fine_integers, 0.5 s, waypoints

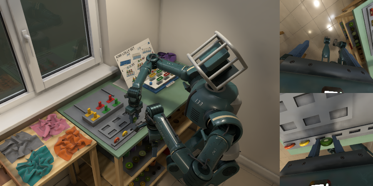R 432 -160 75, 0 1 -100, -71 -71 -1, 40. L 363 206 249, 0 0 -100, 0 -100 0, 110. Base. Camera 485 976 1136, -6 -80 -60, -100 7 0
43162,-15971,7511,-28949,12031,41,3980,36259,20582,24913,31405,15,-2,11000,0,0,0

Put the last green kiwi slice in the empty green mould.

34626,-32867,10232,-28884,12316,69,3958,36243,20555,24919,31414,15,2,11000,7,5,1
